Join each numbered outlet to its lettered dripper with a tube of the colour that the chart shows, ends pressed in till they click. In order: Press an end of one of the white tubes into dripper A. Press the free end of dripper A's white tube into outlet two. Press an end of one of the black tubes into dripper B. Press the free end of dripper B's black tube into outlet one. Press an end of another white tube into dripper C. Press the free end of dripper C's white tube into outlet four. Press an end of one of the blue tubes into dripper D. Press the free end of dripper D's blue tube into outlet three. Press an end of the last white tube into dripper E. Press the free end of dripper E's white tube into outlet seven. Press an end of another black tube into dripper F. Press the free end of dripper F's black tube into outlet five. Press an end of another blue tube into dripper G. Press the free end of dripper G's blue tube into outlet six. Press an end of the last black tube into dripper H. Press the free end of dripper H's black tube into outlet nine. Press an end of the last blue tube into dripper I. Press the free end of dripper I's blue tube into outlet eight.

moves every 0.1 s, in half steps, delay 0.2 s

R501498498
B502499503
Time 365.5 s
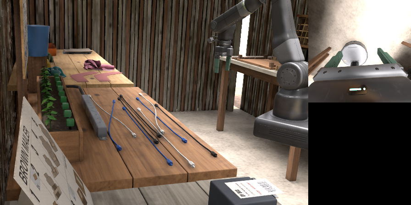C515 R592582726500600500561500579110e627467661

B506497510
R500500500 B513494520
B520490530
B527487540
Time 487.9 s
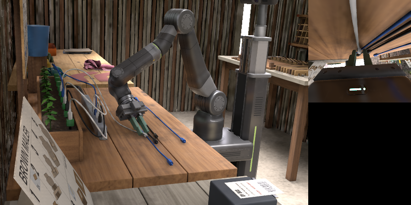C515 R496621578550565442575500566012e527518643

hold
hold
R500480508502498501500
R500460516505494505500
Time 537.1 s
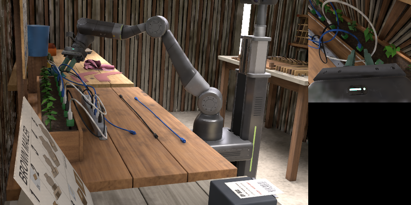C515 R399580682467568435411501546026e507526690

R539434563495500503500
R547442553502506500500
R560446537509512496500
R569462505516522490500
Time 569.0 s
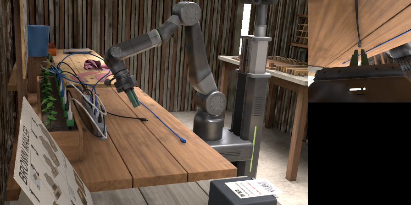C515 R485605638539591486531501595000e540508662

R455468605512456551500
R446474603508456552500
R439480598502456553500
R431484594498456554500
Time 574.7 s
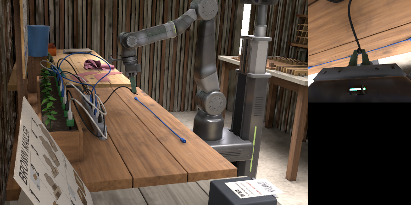C515 R476598667503600499484502599013e559503672

R399498569482462554500
R392504558479462552500
R391510544477464551500
R393516527474466547500
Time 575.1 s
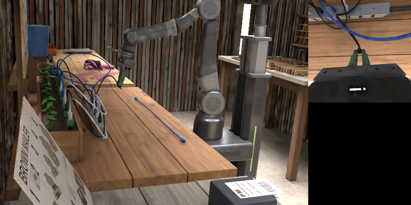C515 R454597681467593482455502590013e556504676

R397520509473468541500
R404524494474470537500
R422526483481482525500
R442526479490492511500
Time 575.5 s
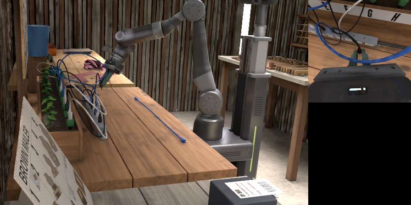C515 R435600685451577459437501578013e538508683

R464520478
R479516482
R492506492
hold
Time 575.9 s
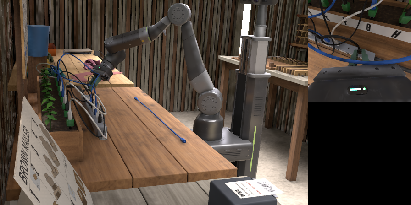C515 R424605680448570451432501573013e528512684

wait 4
R501500498
hold
hold
hold
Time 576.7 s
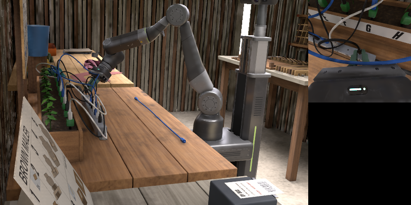C515 R423606680448570451432501573013e528512684

R503504497500500502500
R506510499501500504500
R504514499
R502514500
R502516500
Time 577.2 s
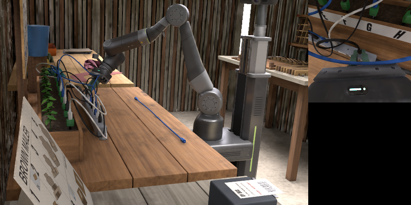C515 R424609680447569451432500573013e527512684

R501518498
R501520498
R501522498
hold
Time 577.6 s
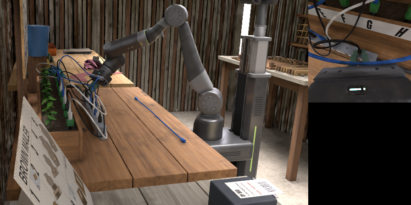C515 R424611680446568451432499574013e526513685

R501514498
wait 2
R501510498501500498514
R501506498501500498509
R501504498
R501502498501500498514
hold
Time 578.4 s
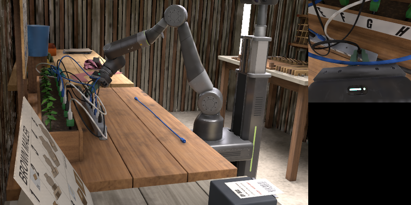C515 R424612680446568451432499574019e526513685

hold
R502498500500500500500
R504496501
R515482511
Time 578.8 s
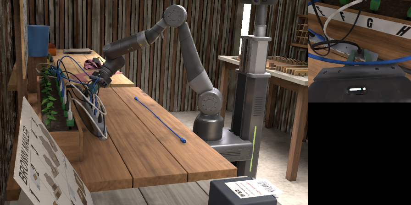C515 R423612680446569451432500574027e525514685

R528466522502500500500
R543454533508498500500
R556450538520494497506
R576450544540488495500
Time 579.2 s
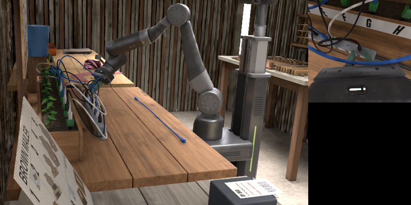C515 R429606684447570453432498573027e532511685

R591454547556484493510
R601458546564482491500
R607464545567480488500
R608470543567480487500
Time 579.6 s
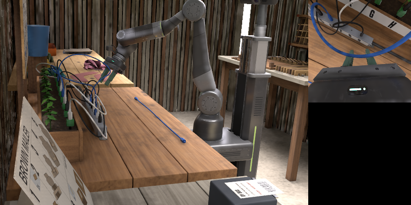C515 R447597694454585475424477561037e552504679

R608476541565480487500
R609482538565478489500
R609488534565476487500
R605502529564474485500
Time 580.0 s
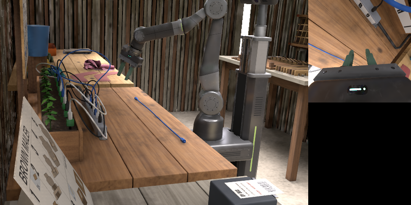C515 R473591704463591517413460529037e575502676

R596518525561472482500
R570542519556470477500
R540560511550468470500
R506568507546470467500
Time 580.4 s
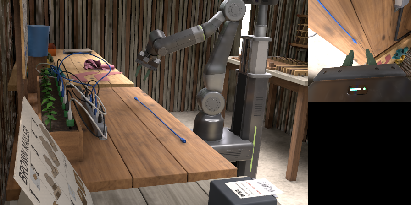C515 R490597709469582548405469493037e588504678

R483562506542472468500
R472552504535476473500
R475542506526482480500
R481532505514490489500
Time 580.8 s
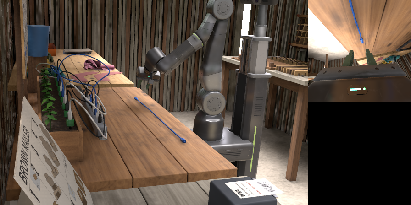C515 R488608710475573563405493471037e568502675

R486522503
R495510503
hold
hold
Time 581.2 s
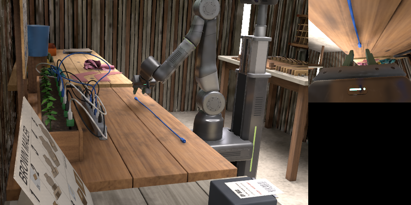C515 R485613711476570567406500466037e558503673

hold
hold
hold
R498500500
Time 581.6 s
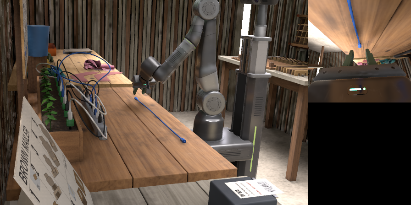C515 R485613711476570567406500466037e558503674

hold
hold
hold
R496504511502500500486
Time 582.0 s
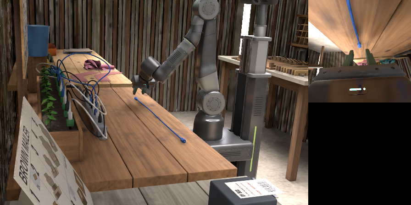C515 R484613711476570567406500466037e558503674

R491512525
R487524534502500501500
R490530535
R494532526502498501500
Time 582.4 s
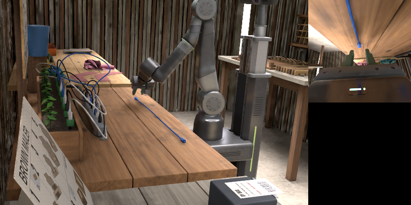C515 R482617716476569568406500466023e553504674

R495528513
R497520505
R500512502
hold
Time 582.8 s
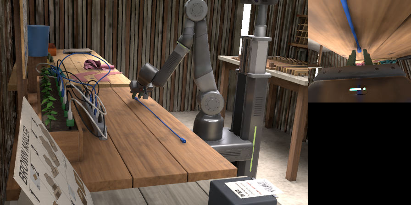C515 R481622719475569568406500465023e545506676

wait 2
R500498500500500500478
hold
R502500500
hold
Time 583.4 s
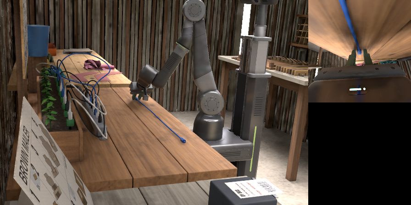C515 R481622719475569568406500465023e545506676

hold
hold
hold
hold
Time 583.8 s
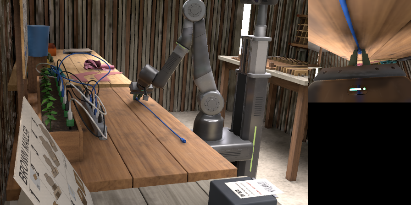C515 R481622719475569568406500465014e545506676

hold
R498478499499502502500
R496454499497506507500
R490430500492518518500
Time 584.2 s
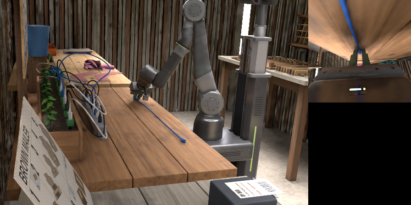C515 R481621719475569568406499466014e547505676

R480416501484530530500
R463406500474538539500
R447404502469540542500
R433408503464542539500
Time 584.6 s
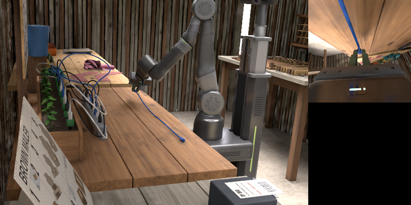C515 R478606719474571566404481482014e561503675

R423416504461542536500
R412424502457540535500
R404432502454536533500
R395438500453532529500
